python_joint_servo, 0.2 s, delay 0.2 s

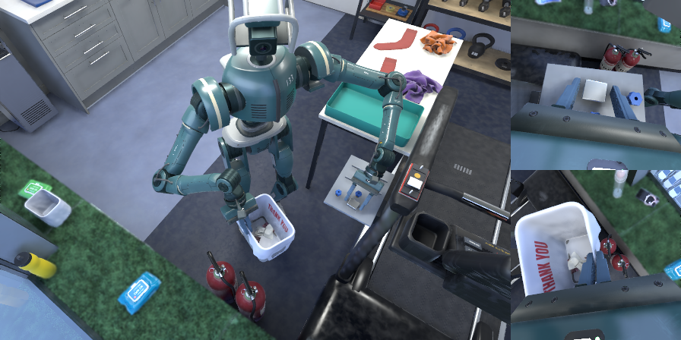R joints 21 47 -16 130 -135 99 35, 437 -271 1024, 47 4 -88, 8 -100 0, 5. L joints 69 57 -94 98 -77 35 -41, 494 169 923, 26 -61 -75, -92 -39 0, 56. Torso joints 475. Base. Camera 807 -414 1990, -50 24 -83, 46 89 -2
right.servo_j([0.370, 0.829, -0.279, 2.264, -2.363, 1.730, 0.607])
right.gripper.move(0.005)
left.servo_j([1.203, 0.993, -1.635, 1.706, -1.349, 0.602, -0.719])
left.gripper.move(0.056)
torso.move(0.475)
base.move(0.000, 0.000, 0.000)

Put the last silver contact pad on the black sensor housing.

right.servo_j([0.368, 0.829, -0.275, 2.265, -2.360, 1.728, 0.607])
right.gripper.move(0.004)
left.servo_j([1.203, 0.993, -1.634, 1.705, -1.349, 0.602, -0.719])
left.gripper.move(0.031)
